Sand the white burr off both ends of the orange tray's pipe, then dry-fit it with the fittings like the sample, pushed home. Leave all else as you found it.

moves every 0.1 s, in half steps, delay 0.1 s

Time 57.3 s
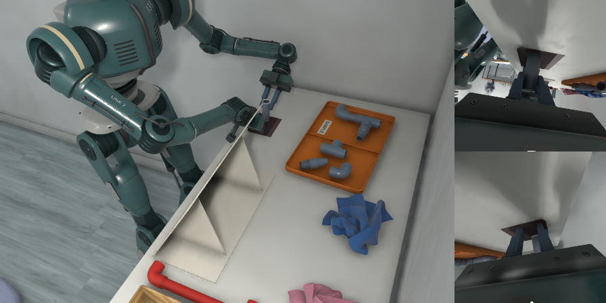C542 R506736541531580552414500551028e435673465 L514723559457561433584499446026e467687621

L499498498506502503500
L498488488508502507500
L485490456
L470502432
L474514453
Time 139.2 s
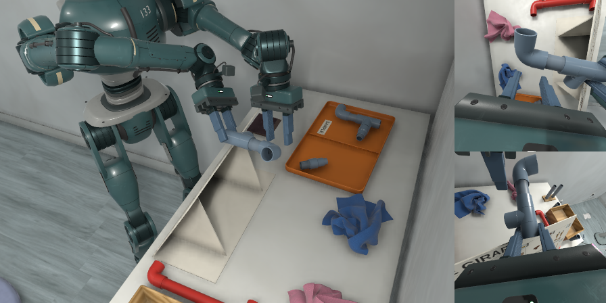C542 R485662441529561426440452436032e411598445 L517661436504596473428522566040e510647518

R503500501500498500500 L544574565507522505500
R503500501 L544574565506522503500
L544574565506522503500
R501500502 L543572566506522506500
L543572566506522506500
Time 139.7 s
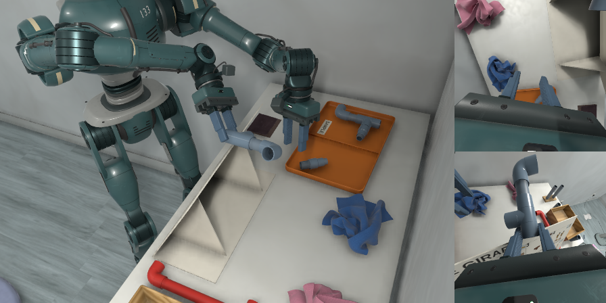C542 R485662441530561427440452436032e411598445 L529681454495598479442515580040e517658535

R501500502 L545572566506522503500
R501498502 L544574565506520503500
L544572565506520503500
R503500501 L545574566506522503500
R503500501498498501500 L544574567506522503500
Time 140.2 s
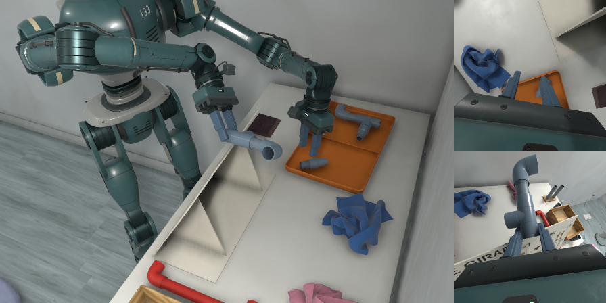C542 R486662441530561427440452436032e411598446 L541700472488598486459508591040e519663548

L544574567505522504500
R501500502 L545572566505522504500
R502500504 L544572565506522503500
L541568562506520503500
L527542540503512501500
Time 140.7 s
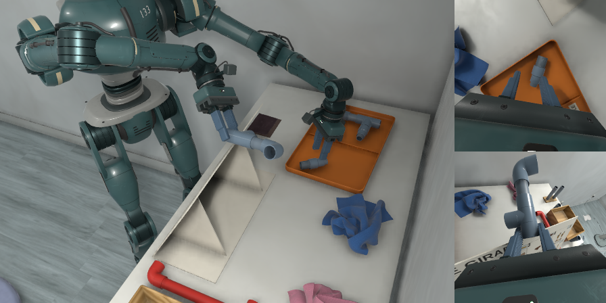C542 R486662442530561427441451435032e412598446 L553720490481598495479501598040e520665554

L509512513502504499500
hold
hold
hold
hold
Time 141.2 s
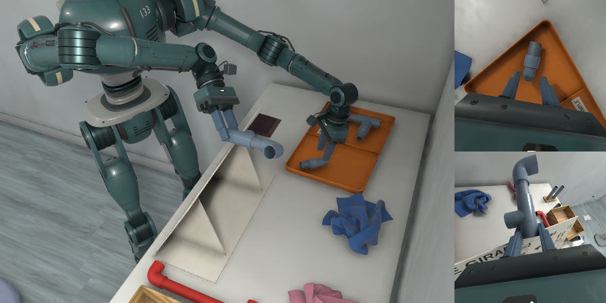C542 R486662442530561427441451435032e412598446 L555723493481598497482500598040e520665555

hold
L496520497
L491538496498500501500
L489544497
L492536498
L495528498
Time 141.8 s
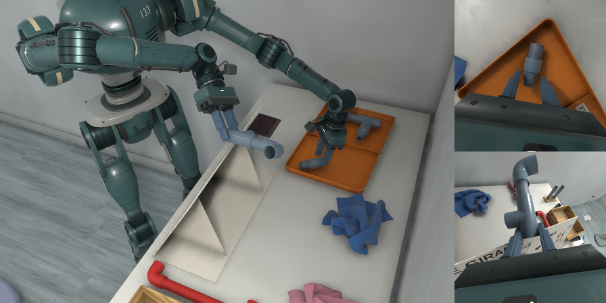C542 R486662442530561427441451435032e412598446 L553731492481598496482500598040e518667553

L500518500
L500510500
hold
hold
L500498500500500500460
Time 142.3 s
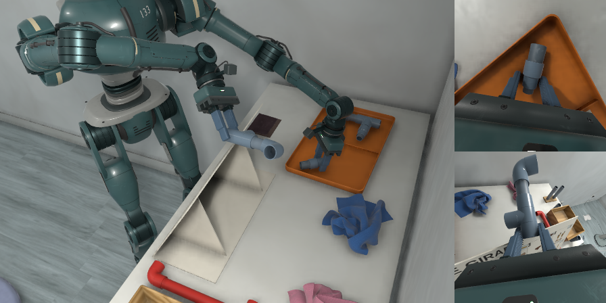C542 R486662442530561427441451435032e412598446 L553734492481598496482500598040e517668552

hold
hold
hold
hold
hold
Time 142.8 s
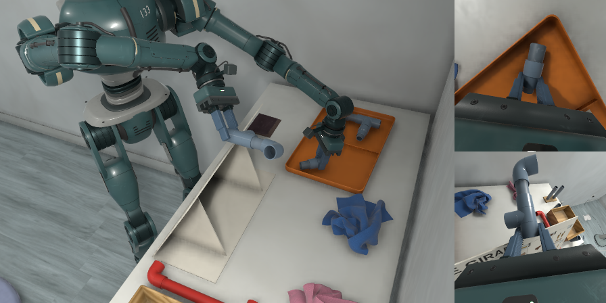C542 R486662442530561427441451435032e412598446 L553734492481598496482500598024e517668552

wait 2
L500468500
R503500501502500499500 L499436498500498500500
R511504503504500495500 L495420491498492501500
R520510507508500493500 L487420484497484504500
R529514511510500492500 L480416477496476505500
